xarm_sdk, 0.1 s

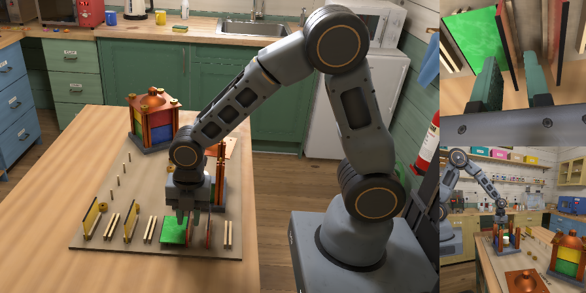R 430 -28 78, -1 0 -100, -100 1 1, 26. Base. Camera 363 598 649, 1 -86 -52, -100 -4 5
arm.set_servo_cartesian([430.4, -28.4, 77.7, 179.6, -0.1, -90.4])
arm.set_gripper_position(235)
base.move(0.0, 0.0, 0.0)

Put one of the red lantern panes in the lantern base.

arm.set_servo_cartesian([431.1, -29.6, 64.6, 179.7, -0.1, -90.4])
